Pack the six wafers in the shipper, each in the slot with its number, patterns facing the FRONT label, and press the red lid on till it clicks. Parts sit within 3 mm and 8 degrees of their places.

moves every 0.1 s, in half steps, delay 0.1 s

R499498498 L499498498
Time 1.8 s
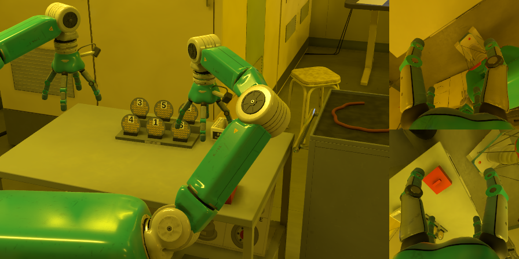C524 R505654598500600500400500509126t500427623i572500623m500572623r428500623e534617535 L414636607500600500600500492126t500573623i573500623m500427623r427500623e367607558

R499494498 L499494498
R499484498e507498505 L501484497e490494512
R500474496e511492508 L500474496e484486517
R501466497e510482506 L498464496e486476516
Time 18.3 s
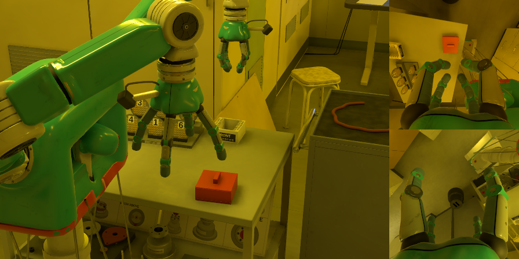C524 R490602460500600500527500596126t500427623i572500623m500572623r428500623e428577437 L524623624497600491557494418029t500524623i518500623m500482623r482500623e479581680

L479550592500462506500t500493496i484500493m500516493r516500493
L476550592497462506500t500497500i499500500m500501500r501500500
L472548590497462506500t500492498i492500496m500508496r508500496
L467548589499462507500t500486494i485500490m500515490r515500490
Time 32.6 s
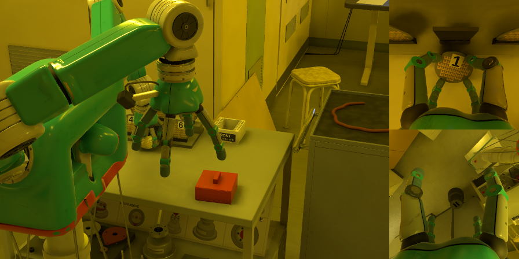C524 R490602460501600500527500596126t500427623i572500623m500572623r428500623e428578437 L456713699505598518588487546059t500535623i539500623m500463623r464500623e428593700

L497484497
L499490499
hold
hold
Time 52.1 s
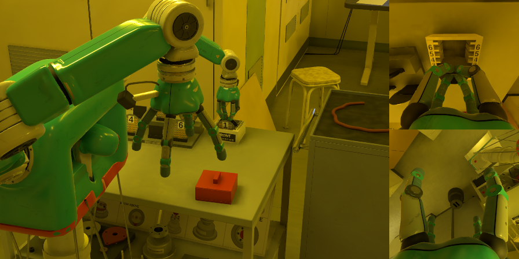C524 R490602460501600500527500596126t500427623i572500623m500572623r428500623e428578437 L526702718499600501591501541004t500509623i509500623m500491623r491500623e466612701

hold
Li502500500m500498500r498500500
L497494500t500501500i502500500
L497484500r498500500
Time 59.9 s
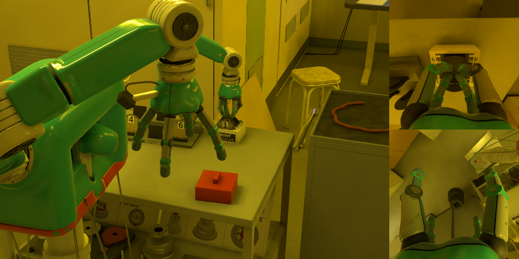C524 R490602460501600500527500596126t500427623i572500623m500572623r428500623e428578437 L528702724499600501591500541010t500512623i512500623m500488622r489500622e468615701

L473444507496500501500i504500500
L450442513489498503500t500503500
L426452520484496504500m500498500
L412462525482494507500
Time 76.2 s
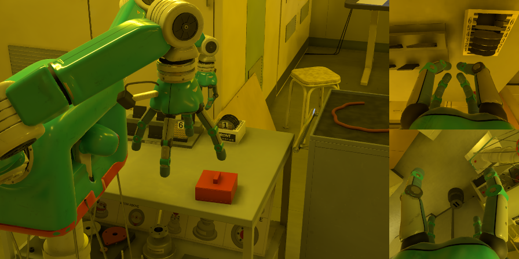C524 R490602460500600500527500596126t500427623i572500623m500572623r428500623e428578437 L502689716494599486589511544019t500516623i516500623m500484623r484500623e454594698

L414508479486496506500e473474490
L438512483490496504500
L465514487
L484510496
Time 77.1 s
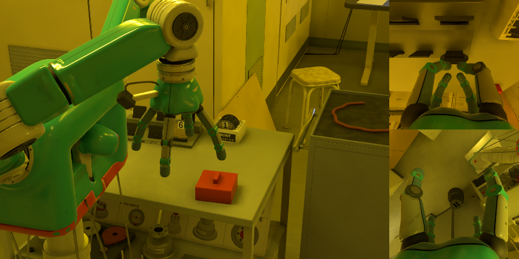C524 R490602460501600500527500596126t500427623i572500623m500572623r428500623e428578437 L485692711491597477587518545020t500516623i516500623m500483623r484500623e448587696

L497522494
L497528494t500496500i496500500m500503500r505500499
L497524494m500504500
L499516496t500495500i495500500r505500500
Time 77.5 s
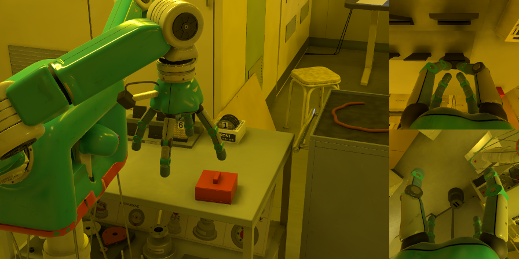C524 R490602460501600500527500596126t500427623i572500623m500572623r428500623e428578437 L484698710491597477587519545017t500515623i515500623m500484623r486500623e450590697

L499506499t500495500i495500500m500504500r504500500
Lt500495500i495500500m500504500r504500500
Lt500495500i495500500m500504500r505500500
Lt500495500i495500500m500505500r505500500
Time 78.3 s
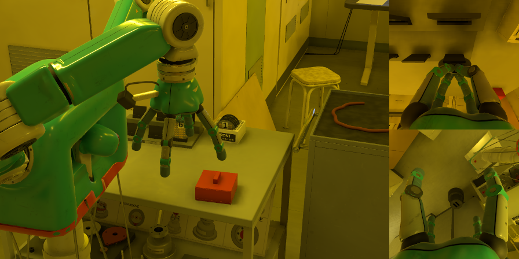C524 R490602460501600500527500596126t500427623i572500623m500572623r428500623e428578437 L484698710491597477587519545005t500509623i508500624m500491624r490500623e450590697

L504448513t500486493i482500488m500516489r519500489
L513432518503500500500t500488494r517500490
L525426523504502499500
L552440527508502497500i484500490m500514491
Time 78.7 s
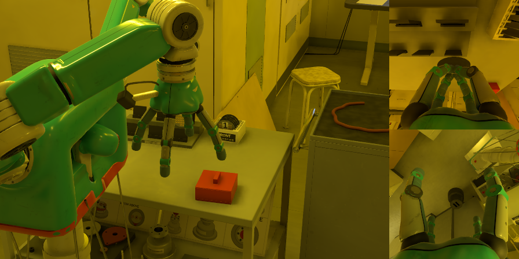C524 R490602460501600500527500596126t500427623i572500623m500572623r428500623e428578437 L487686713492597478587518545000t500507623i507500623m500493622r493500623e448585695

L576462528511502494500
L586480530514504494500
L589488530514504494500
L590494528514504494500
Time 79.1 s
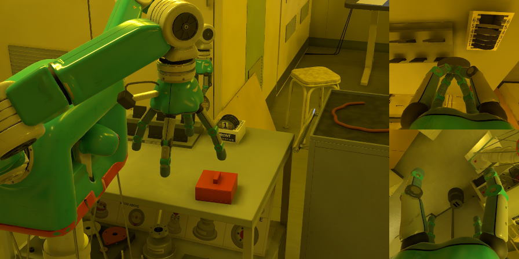C524 R490602460501600500527500596126t500427623i572500623m500572623r428500623e428578437 L504679720495599487589510544000t500506623i507500623m500493622r493500623e451588695

L590498528516504493500
L585502526514502494500
L573506523510502496500
L549512516506502497500
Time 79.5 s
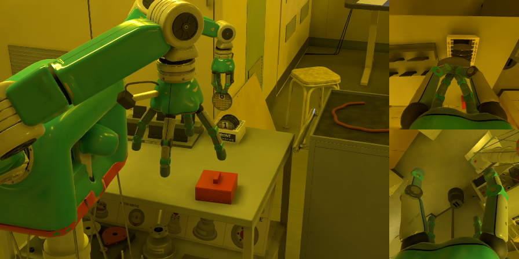C524 R490602460501600500527500596126t500427623i572500623m500572623r428500623e428578437 L523679725498600497590503543000t500506623i507500623m500493622r493500623e459602701

L528514509504500499500t500488493i484499490m501513492r517499490
L513506504
L503500500
hold
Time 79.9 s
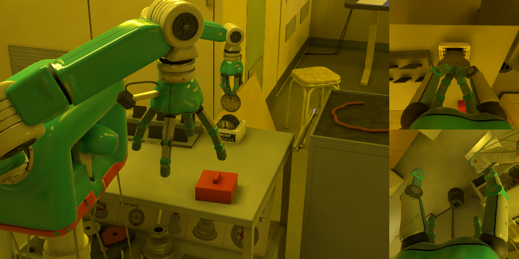C524 R490602460501600500527500596126t500427623i572500623m500572623r428500623e428578437 L529682727499600500591501542000t500506623i507500623m500493622r493500623e464612702

hold
L499506501501502499500
L499516501503502497500
L499530499503502497500i484499490m501513492r517499489
L499540499504502499500i484499490m501513492r517499489
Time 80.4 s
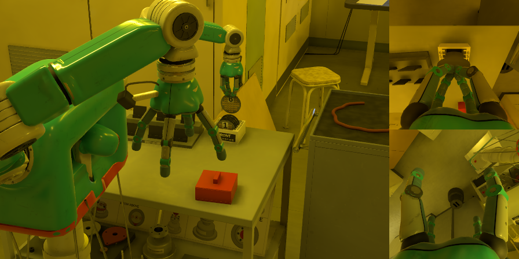C524 R490602460501600500527500596126t500427623i572500623m500572623r428500623e428578437 L529684727500600501591500542000t500506623i507500623m500493622r493500623e464612702

L500544500503502500500t500487492i484499490m501513492r517499489
L500542500i484499490m502513492r517499489
L499536501i484499490m502513492r517499489
L499530501t500490494i488499493m501510495r513499492
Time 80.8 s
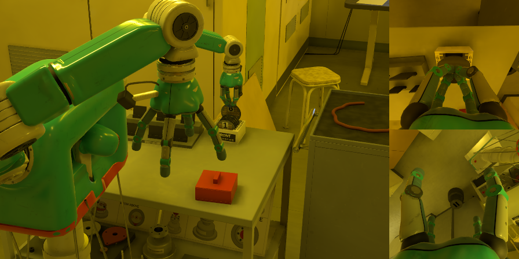C524 R490602460501600500527500596126t500427623i572500623m500572623r428500623e428578437 L529693727500600503592499540000t500506623i507500623m500493622r493500623e465617702

L499524499t500497498i496500498m500503498r505500498
L499518499t500501500i501500500m500499500r499500500
Lt500502500i502500500m500498500r498500500
L500500500t500503500i503500500m500497500r497500500
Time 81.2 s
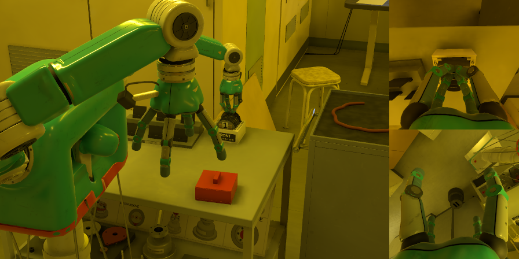C524 R490602460501600500527500596126t500427623i572500623m500572623r428500623e428578437 L529699727500600503592499540003t500508623i508500624m500491623r492500623e465620702

Lt500504499i504500499m500496499r496500499
hold
Lt500502500i502500500m500498500
Lm500500501
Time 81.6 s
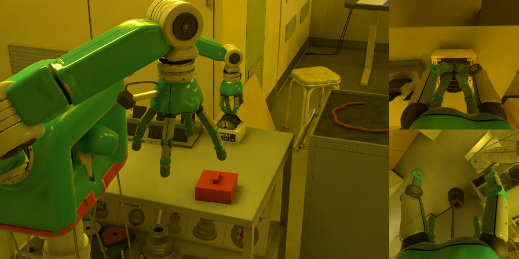C524 R490602460501600500527500596126t500427623i572500623m500572623r428500623e428578437 L529700727500600503591499540010t500512623i511500623m500488622r489500622e465620702

hold
L497488500
L497476500t500502500i502500500m500498500r498500501
L496462484500504500500t500510500i511500500m500490500r490500501
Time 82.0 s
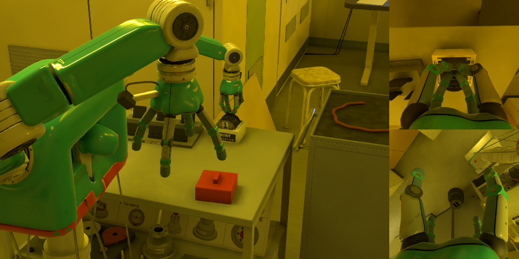C524 R490602460501600500527500596126t500427623i572500623m500572623r428500623e428578437 L529698727500600503591498540011t500513623i512500623m500488623r488500622e465620702

L494452463499512499500t500512500i512500500m500488500r488500501
L489460438500520500500r490500500
L483478415499528501500
L483490404499534501500
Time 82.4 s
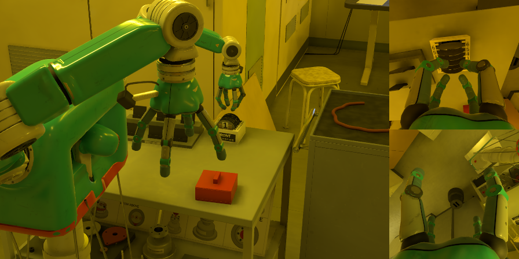C524 R490602460501600500527500596126t500427623i572500623m500572623r428500623e428578437 L528690717501600503596498530033t500524623i523500623m500478623r477500623e462610702

L483494401500538500500m500498500
L483498401500542500500
L483498401499544501500
L483500401499544501500
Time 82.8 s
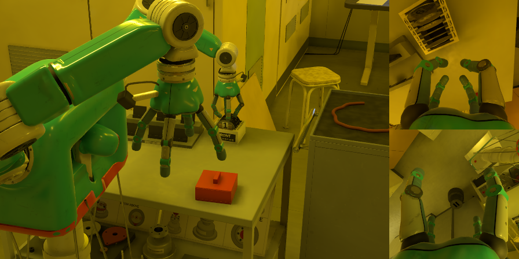C524 R490602460501600500527500596126t500427623i572500623m500572623r428500623e428578437 L524690695501600502600499500036t500525623i524500623m500475623r475500623e459603701

L483500401499544501500
L483498401499546501500
L485498402499548501500
L485500402500546500500
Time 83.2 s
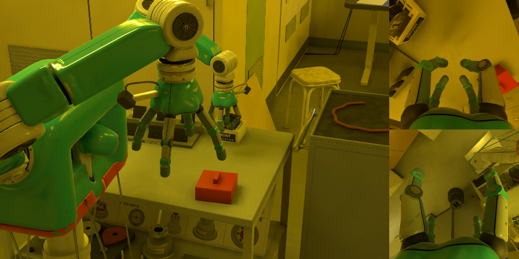C524 R490602460501600500527500596126t500427623i572500623m500572623r428500623e428578437 L520690673500600501594500465037t500525623i524500623m500475623r475500623e461604701

L483500401500546500500
L483498401499544501500e538554499
L483500401499542501500e545556492
L485502402499540499500e552566482
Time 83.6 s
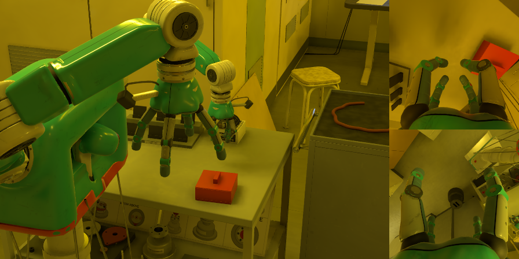C524 R490601460501600500527500596126t500427623i572500623m500572623r428500623e428577437 L517690651500600501576500435037t500525623i524500623m500475623r475500623e467615701

Re500500500 L485502402500538500500
L485504408499532501500
L485510414499526501500
L486514435500518500500
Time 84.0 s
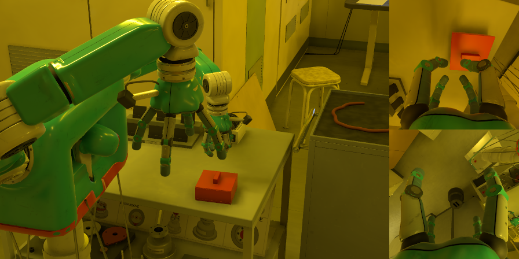C524 R490602460501600500527500596126t500427623i572500623m500572623r428500623e428578437 L513692630500600500556500417037t500525623i524500623m500475623r475500623e480629695

L493512459499510499500
L496510482
L499504496500502500500
hold
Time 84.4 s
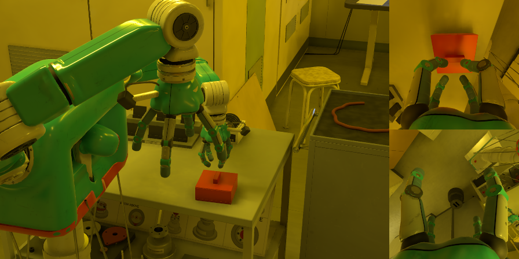C524 R490602460501600500527500596126t500427623i572500623m500572623r428500623e428578437 L512695622500600500550500413037t500525623i524500623m500475623r475500623e486637690

hold
L499504501
L499514501500498500500
L499526499
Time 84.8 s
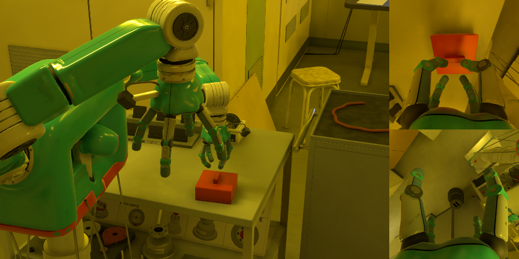C524 R490602460501600500527500596126t500427623i572500623m500572623r428500623e428578437 L512696622500600500550500413037t500525623i524500623m500475623r475500623e487638690

L500534497500498500500
L500538497
L500538500500498500500t500496500i496500500m500503500r504500500
L500528500t500495500i495500500m500504500r505500500
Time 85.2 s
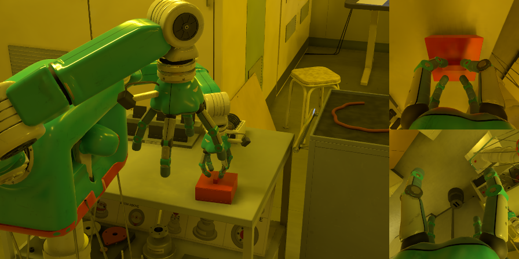C524 R490602460501600500527500596126t500427623i572500623m500572623r428500623e428578437 L512704621500600500551500414036t500525623i524500623m500475623r475500623e487642689

L499518499t500495500i495500500
Lt500495500i495500500m500504500r505500500
L499500501t500495500i495500500m500504500r505500500
Lt500500499i494500500m500504500r505500500
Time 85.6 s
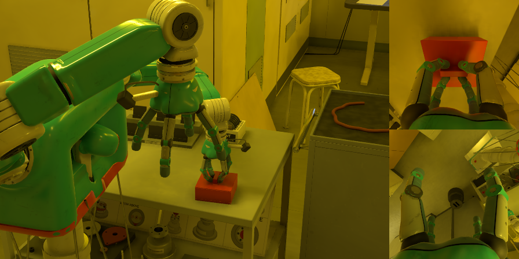C524 R490602460501600500527500596126t500427623i572500623m500572623r428500623e428578437 L512707621500600500551500414027t500519623i520500624m500479623r480500623e486645688

Lt500501499i496500499m500504500r505500500
Li500500499m500504501r501500500
Li500500499m500505500
L499500501i498500499m500501499r502500499
L499488501t500492497i485500494m500512494r513500494
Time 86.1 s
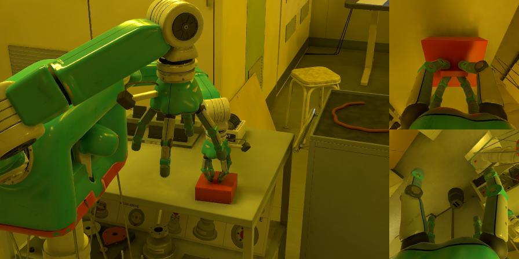C524 R490602460501600500527500596126t500427623i572500623m500572623r428500623e428578437 L512707621500600500551500414023t500520623i519500623m500484624r483500623e486645688

L499472504499498501500t500484492i474500486m500522486r524500486
L501454527500490500500t500479488i468500479m500529480r530500479
L504446552500478500500
L505452576500470500500
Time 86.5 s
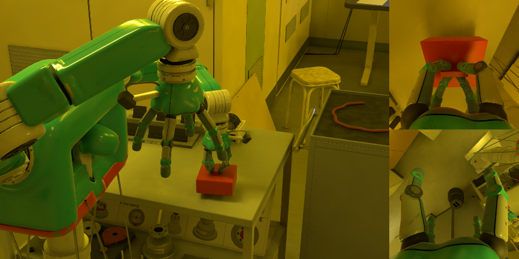C524 R490602460500600500527500596126t500427623i572500623m500572623r428500623e428578437 L513701625500600500556500417018t500517622i516500623m500485622r486500622e485641690

L508462591500464500500
L511468596500458500500
L510472598500456500500
L510474598500454500500
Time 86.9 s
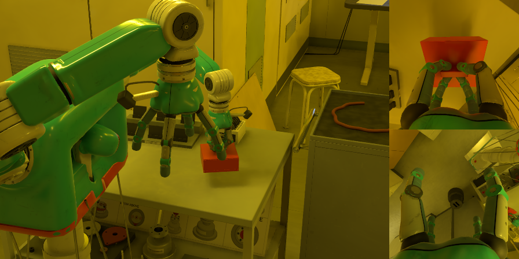C524 R490602460500600500527500596126t500427623i572500623m500572623r428500623e428578437 L515693645500600500578500437018t500516622i516500623m500485622r486500622e473624699

L511476599500452500500
L511476599500450500500
L511476599500450500500
L511476599500450500500
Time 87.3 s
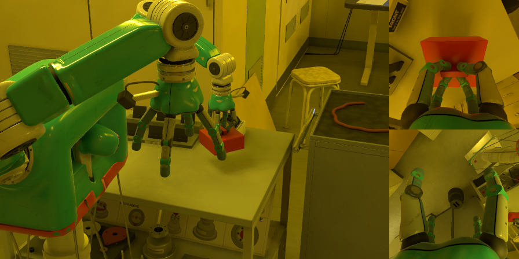C524 R490602460500600500527500596126t500427623i572500623m500572623r428500623e428578437 L518688667500600500595500470018t500516621i516500623m500486622r486500622e462607701

L511478599500450500500
L510478600500452500500
L510478600500454500500
L511480599500456500500
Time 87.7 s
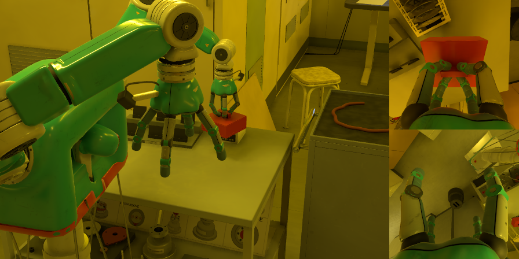C524 R490602460501600500527500596126t500427623i572500623m500572623r428500623e428578437 L521684689500600499600500507018t500516621i516500623m500486622r486500622e457597699

L511486599500460500500
L510496595501466501500
L508506582501472501500
L506514554501482499500
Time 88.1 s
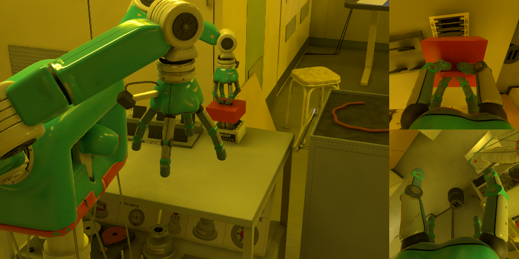C524 R490602460501600500527500596126t500427623i572500623m500572623r428500623e428578437 L524682710499600500593501536018t500516621i516500623m500486622r486500622e458599699

L501518527501492499500
L499512510
hold
L500498500500500500500
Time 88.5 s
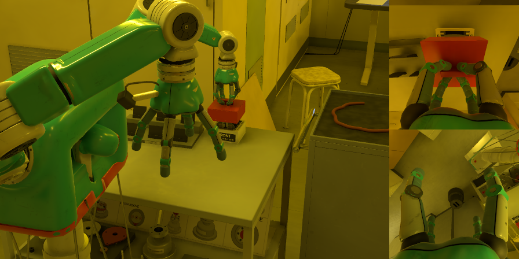C524 R490602460501600500527500596126t500427623i572500623m500572623r428500623e428578437 L524685716500600500591500541018t500516621i516500623m500486622r486500622e459603701

hold
hold
L503500503503500500500
L508504506504500501500
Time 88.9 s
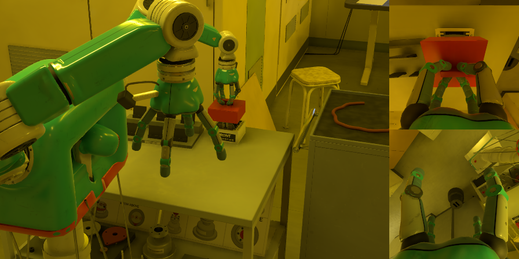C524 R490602460501600500527500596126t500427623i572500623m500572623r428500623e428578437 L525685716500600500591500541018t500516621i516500623m500486622r486500622e459604701

L510514507506502503500
L510522507508502503500
L507530504
L501532501
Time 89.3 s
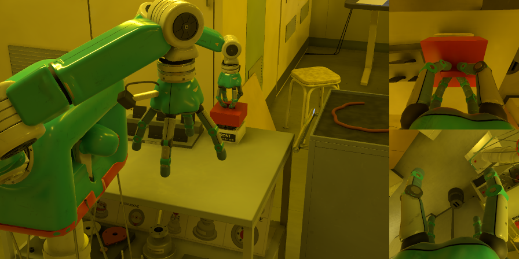C524 R490602460501600500527500596126t500427623i572500623m500572623r428500623e428578437 L527690718498600505591500540018t500516621i516500623m500486622r486500622e461609702

L499524501
L496514501
L496506504
L494500508
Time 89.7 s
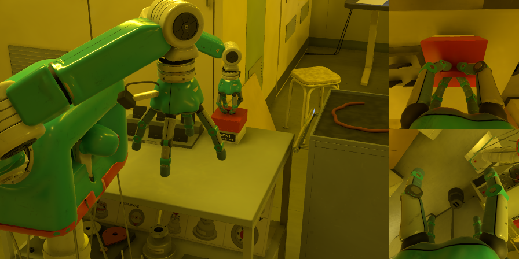C524 R490602460501600500527500596126t500427623i572500623m500572623r428500623e428578437 L527695718498600505591500541018t500516622i516500623m500486622r486500622e463612702

L494500511
L496500510499500499500
L496500507496500499500
L494502506494500497500
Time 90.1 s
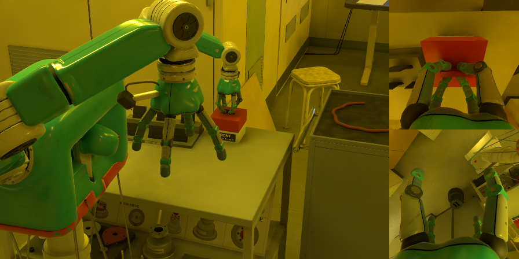C524 R490602460501600500527500596126t500427623i572500623m500572623r428500623e428578437 L526695720498600504591500540018t500516621i516500623m500486622r486500622e462612702

L497508503494500497500
L499512501496500499500
L499516499
L499522499
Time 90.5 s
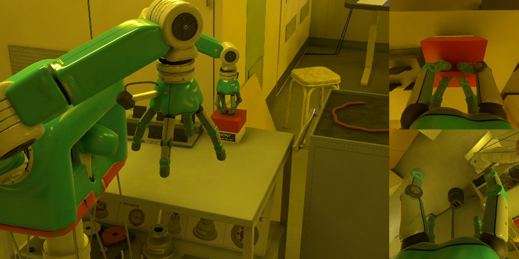C524 R489602460501600500527500596126t500427623i572500623m500572623r428500623e428578437 L526696720500600501591500540018t500516621i516500622m500485622r486500622e462613702

hold
hold
L497512500
L497504500
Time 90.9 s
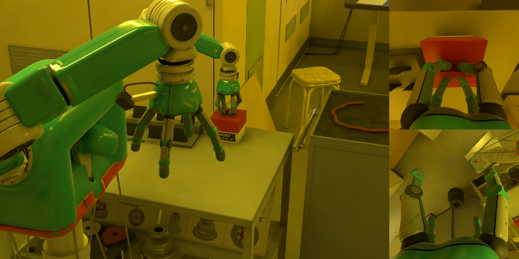C524 R489602460501600500527500596126t500427623i572500623m500572623r428500623e428578437 L526697720500600501591500541018t500516621i516500622m500486622r486500622e462614703

L497496500
L497488500
hold
hold
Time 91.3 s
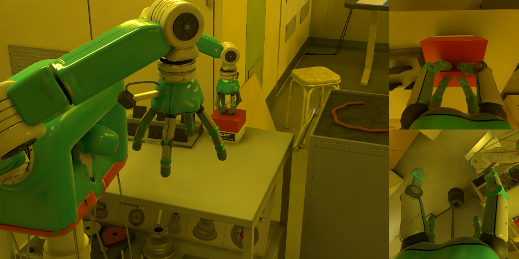C524 R490602460500600500527500596126t500427623i572500623m500572623r428500623e428578437 L526696720499600500591500540018t500516621i516500623m500486622r486500622e462613702

hold
L500492500
hold
L499494499
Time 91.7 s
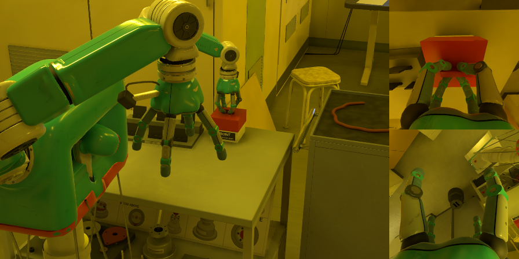C524 R490602460500600500527500596126t500427623i572500623m500572623r428500623e428578437 L526695720500600500591500540018t500516621i516500623m500486622r486500622e462612702

hold
hold
hold
hold
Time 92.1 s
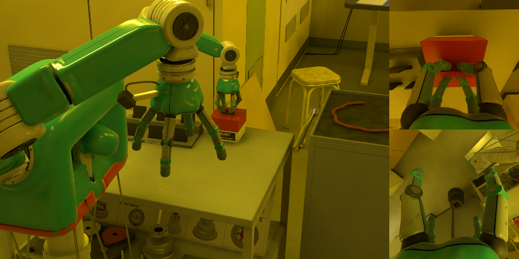C524 R490602460500600500527500596126t500427623i572500623m500572623r428500623e428578437 L526695720500600500591500540018t500516621i516500623m500486622r486500622e462612702

L499500501
L499504501t500486492i476500486m500522486r523500486
Lt500495498i491500496m500508496r508500496
L499498499t500501500i501500500m500499500r499500500
Lt500502500i502500500m500498500r498500500
